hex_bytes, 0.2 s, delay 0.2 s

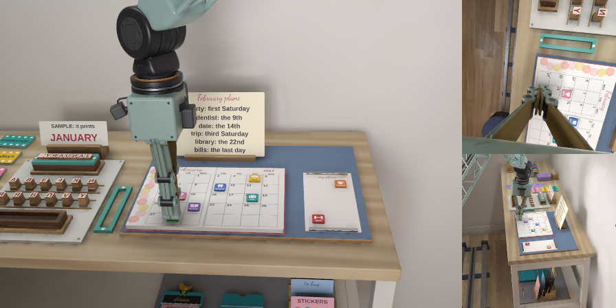R -145 573 757, -1 99 -12, 10 12 99, 0. Base. Camera 622, -3 52 86, 100 5 0

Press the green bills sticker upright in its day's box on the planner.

7FD7D766077A80C7F2C35800800800
